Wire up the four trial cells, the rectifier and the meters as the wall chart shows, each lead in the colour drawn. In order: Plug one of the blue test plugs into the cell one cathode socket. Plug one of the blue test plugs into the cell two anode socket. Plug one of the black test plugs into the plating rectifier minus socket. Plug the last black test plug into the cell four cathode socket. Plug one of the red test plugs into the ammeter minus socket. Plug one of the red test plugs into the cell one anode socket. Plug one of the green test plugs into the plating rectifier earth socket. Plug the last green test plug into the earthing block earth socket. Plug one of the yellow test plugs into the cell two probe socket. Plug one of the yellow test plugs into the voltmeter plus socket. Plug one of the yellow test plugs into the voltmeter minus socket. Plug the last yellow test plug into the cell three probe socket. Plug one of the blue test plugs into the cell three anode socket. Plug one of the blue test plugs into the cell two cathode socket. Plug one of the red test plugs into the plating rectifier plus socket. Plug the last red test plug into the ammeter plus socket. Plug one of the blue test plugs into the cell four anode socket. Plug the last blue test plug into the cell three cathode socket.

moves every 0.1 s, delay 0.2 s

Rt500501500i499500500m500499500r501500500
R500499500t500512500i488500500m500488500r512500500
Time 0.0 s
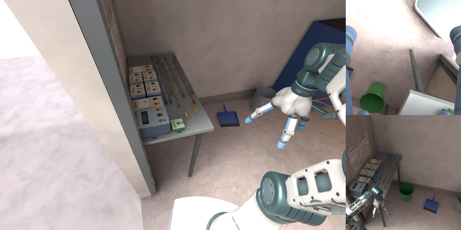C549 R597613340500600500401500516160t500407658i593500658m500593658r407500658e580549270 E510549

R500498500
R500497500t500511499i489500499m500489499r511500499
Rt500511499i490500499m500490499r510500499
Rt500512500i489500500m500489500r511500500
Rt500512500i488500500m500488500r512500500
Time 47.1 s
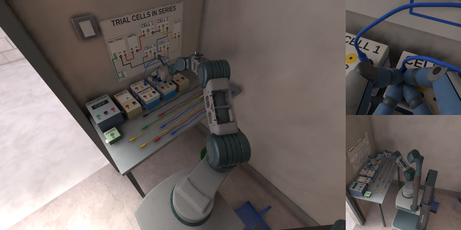C550 R471648452434564539575553540003t500487656i513500656m500509654r491500654e536580366 E466550

Rt500495502i506500502r494500502
R499500500t500497501i504500502m500504502r495500502
R499499500i503500501m500504502r495500502
R499498500t500501500i499500500m500504502r495500502
R501497499t500499499i501500499m500507501r492500501
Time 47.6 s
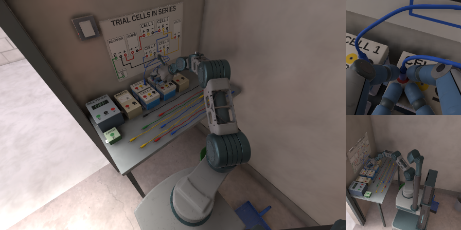C550 R471648452434564539575553540017t500480658i520500658m500516656r484500656e536579366 E466550

R507494496501499499500t500499499m500507501
R513491492502497498500m500503500r494500501
R518486490506492495500m500499499r499500500
R519481489511486491500r502500499
R519478487515480488500r503500499e514493488
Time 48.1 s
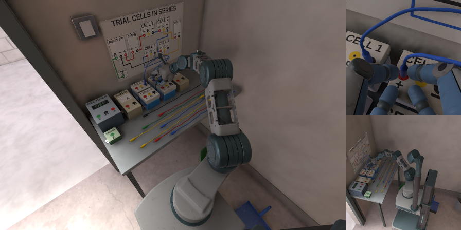C550 R474645450434565538575551542026t500479657i521500657m500524658r476500658e538577364 E466550

R516477485518476486500m500499500e513495488
R513481480521472484500
R507486473522468482500r501500500
R502493466523467482500
R498498463523466483500
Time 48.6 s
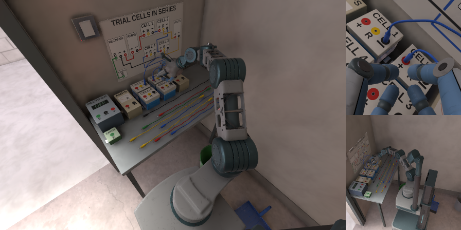C550 R483634442435568534560518578024t500478657i522500657m500522657r478500657e545573357 E466550

R496503460523465484500
R495506460522465485500e502494476
R494509460522464486500e502497475
R495511460522464486500
R494513461522464487500
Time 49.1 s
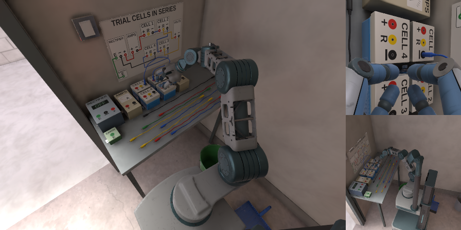C550 R483634422439575525500468595024t500478657i522500657m500522658r479500657e547567344 E466550

R494515462521463488500
R493517465519465490500
R492520470517469491500
R490523478514474493500
R488525485511479494500
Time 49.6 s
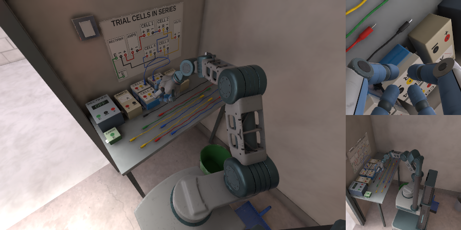C550 R480640404441579517443444560024t500478657i522500657m500522658r479500657e547565333 E466550

R488523491508485496500e491509503
R490517494505489498500e494510502
R496509497503494499500e497507502
Re499501501
R500501500
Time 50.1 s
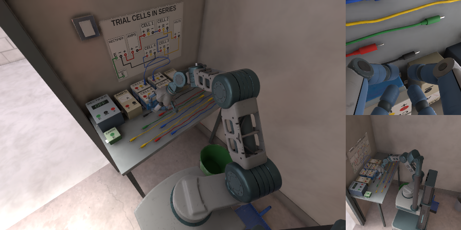C550 R475653394444582511420442518024t500478657i522500657m500522658r479500657e543568332 E466550

hold
R499501500
R495502499
R489504497500501500500
R484507495
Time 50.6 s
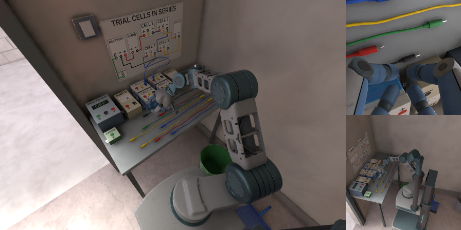C550 R474654393444582511420443516024t500478657i522500657m500522658r479500657e542569332 E466550

R481509494500501499500
R480510495
R480510496
R484512499500501500500
R490514502
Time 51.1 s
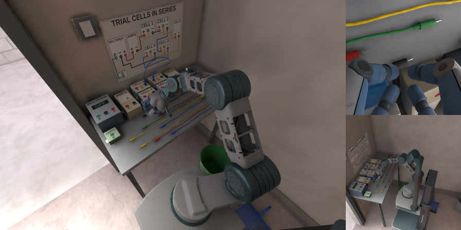C550 R467657391444582512420443517024t500478657i522500657m500522658r479500657e537570333 E466550

R495514504
R497513506
R498512505
R498509503t500504500i495500500m500495500r505500500
R499506502
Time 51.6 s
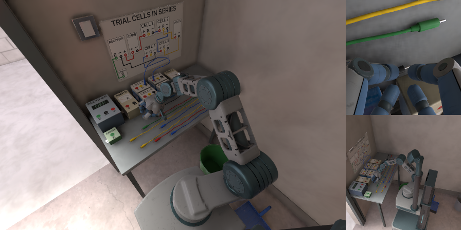C550 R461665392445582512420443518024t500478657i522500657m500522658r479500657e533573337 E466550

R500504502t500505500m500495500r505500500
R500504502t500501500i499500500m500498500r501500500
Rt500504498i493500497m500493497r507500497
R500502501t500509496i486500493m500486493r514500493
Rt500513493i480500488m500480488r520500488
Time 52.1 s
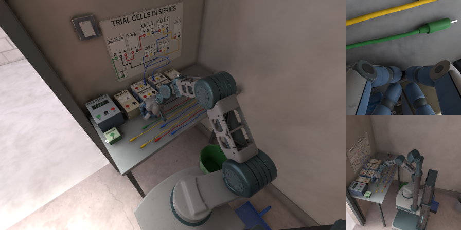C550 R460668393445582513420443518014t500483657i517500657m500516658r484500657e532575339 E466550

R499503500i484500491r518500490
R499504500i486500492m500486491
R499504501
R499505501
hold
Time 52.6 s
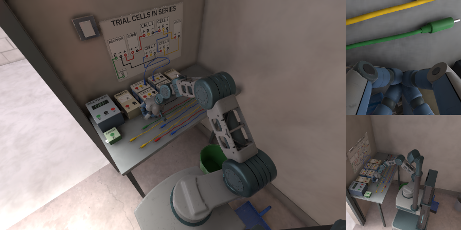C550 R460669394445582513420443518004t500486656i510500654m500509654r487500656e532575339 E466550

hold
hold
hold
hold
hold
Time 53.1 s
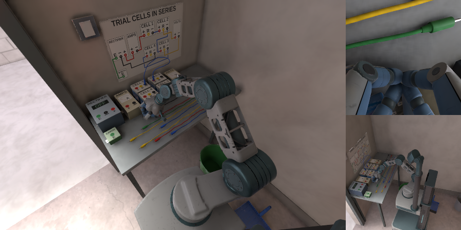C550 R460669394445582513420443518004t500486656i510500654m500509654r487500656e532576340 E466550

R500502499
R500500498
R501497497e502501495
R501494497
Rt500507497i493500496m500492496r511500494
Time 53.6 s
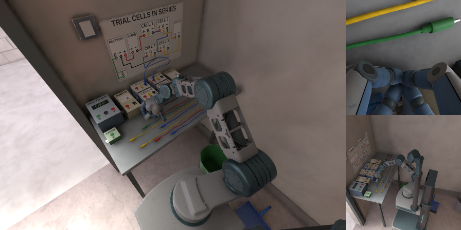C550 R460669394445582513420443518004t500486656i510500654m500509654r487500656e532575339 E466550

R500498500t500503499i498500499m500497499r506500497
hold
hold
Rt500504498
R501496498t500508496i490500495m500490494r512500493
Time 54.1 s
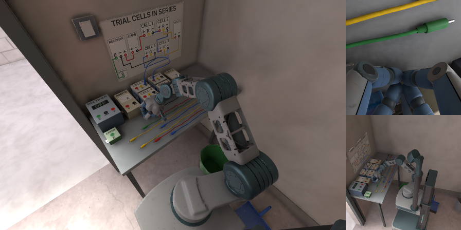C550 R460667393445582513420443518006t500485656i511500655m500510655r487500656e533575337 E466550

R502489495501499500500t500513493i483500490m500483489r520500488
R501482490502498500500m500482489
R497477484504496500500m500483489r520500487
R490477475508492500500t500513492
R480480467513489500500
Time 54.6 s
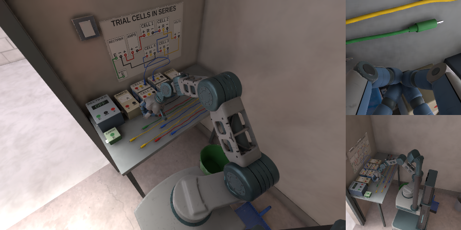C550 R461662390444582513419443515005t500486656i509500654m500509654r487500656e534572335 E466550

R471482459516486499500
R464484453519483498500e490480468
R461486450521482498500e490477474
R460487450522482497500e488479481
R460487452523482496500e486483486
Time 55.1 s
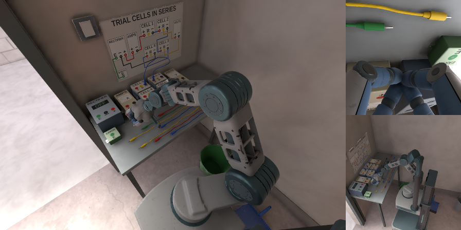C550 R447652370441578522420444479005t500485656i509500654m500509654r487500656e532562319 E466550

R460487453524482496500t500515492i482500488m500481488r523500486e483487492
R461487460525482496500t500517491i479500486m500479486r525500484e479491497
R464485469526482495500t500520488i475500482m500475481r529500479e476495501
R470483483527482493500t500523485i471500478m500471477r533500475e476496504
R475482498527483493500t500526482i468500473m500467472r537500470e478496507
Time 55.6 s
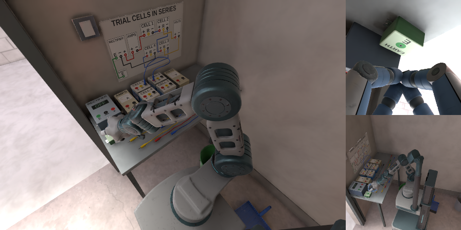C550 R427644346436569533432469433004t500486656i509500654m500509654r487500656e524554312 E466550

R483481517527484493500t500528480i465500469m500464468r540500465e485496510
R492481536527485492500t500530479i464500467m500463466r542500463
R498481548525487492500
R501484551523488493500t500530478
R500491547520490493500
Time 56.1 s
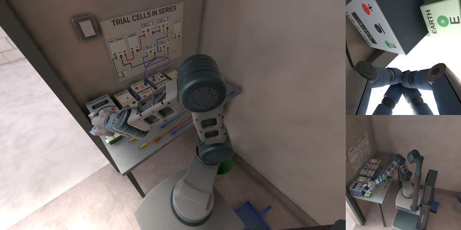C550 R418635351432559544454512412004t500486656i508500653m500508654r487500656e516551316 E466550

R499500541518491493500
R497509531515493495500
R495517519510496497500
R495519509506498498500
R495516504504498499500
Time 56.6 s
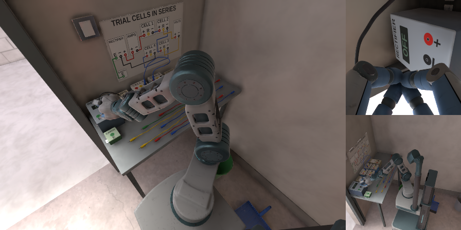C550 R416633375430550551474549417004t500486656i508500653m500508654r487500656e512553323 E466550

R498510502
R499505501501500500500
hold
hold
hold
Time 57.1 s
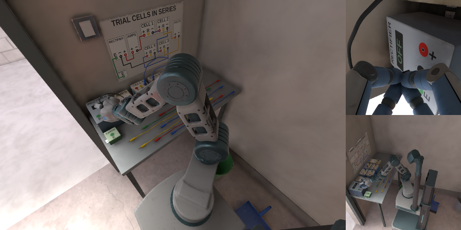C550 R414639377430548552476554419004t500486656i508500653m500508654r487500656e505556325 E466550

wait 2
R500501499499500501500
R500503499
R500504500
R500503500
R500502500
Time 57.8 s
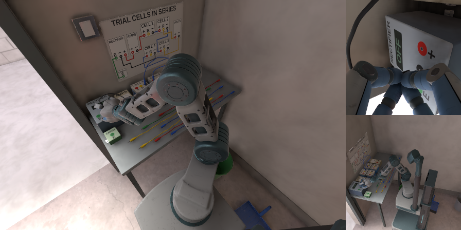C550 R414639377430548552476553418004t500486656i508500653m500508654r487500656e505556325 E466550

R500503500
R500503500
R501503500
R501504500
hold
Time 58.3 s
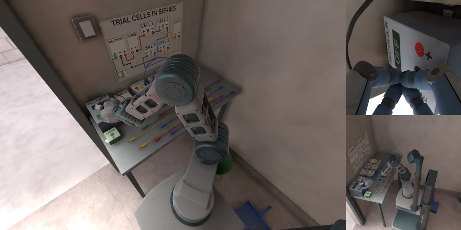C550 R414641377429548552476553419004t500486656i508500653m500508654r487500656e504556325 E466550

hold
R500500500
R500497500500500500500
R499497499500500500500
hold
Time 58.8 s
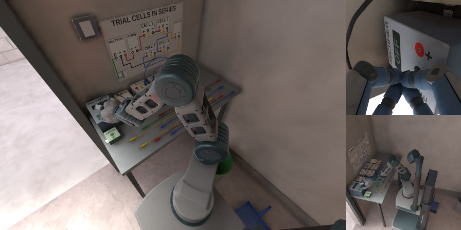C550 R414641377429548552476553419004t500486656i508500653m500508654r487500656e504556325 E466550

R499500499
R500502500
R500503500
R500504500
R500503500
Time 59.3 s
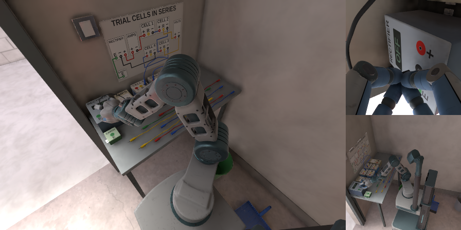C550 R414640376429548552476553419004t500486656i508500653m500508654r487500656e504556325 E466550

R500502500
hold
hold
R502500501496499495500t500532476i461500462m500460461r544500458
R504499501492498491500t500534473i459500458m500458457r546500454
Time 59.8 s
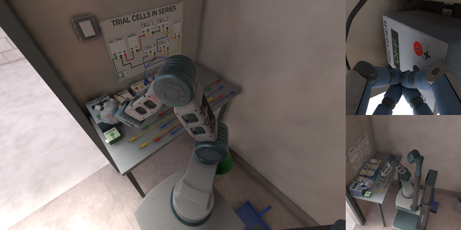C550 R414641376429548552476553419003t500486656i508500653m500508654r488500656e503557325 E466550

R504499500490498489500r546500453
R504500499491498489500
R503501498494499493500
R503504498
R503507498
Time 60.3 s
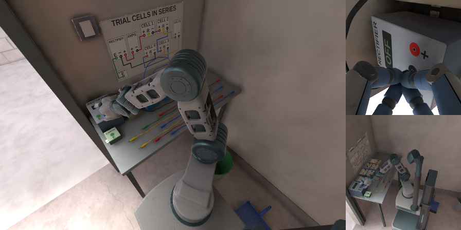C550 R415641376436564543485545412003t500486656i508500653m500508654r488500656e508554327 E466550

R502509498
R502509498
R503510498
R503510499
R502510499
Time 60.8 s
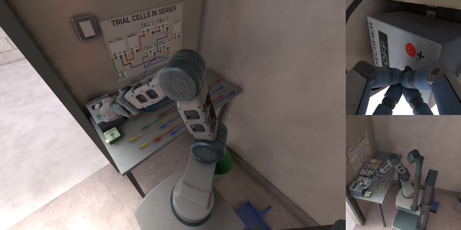C550 R415642376436564543485545412003t500486656i508500653m500508654r488500656e507554327 E466550

R502508499499500498500
hold
hold
R503509499
R503510499
R502507499
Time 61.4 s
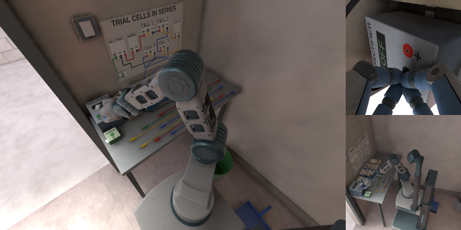C550 R415644376436563543485545412003t500486656i508500653m500508654r488500656e506554328 E466550

R501503500499500498500
R501501500499500499500
R500499500
R500499500500500500500t500526481i468500472m500467471r537500468
Rt500510494i490500493m500489492r515500490
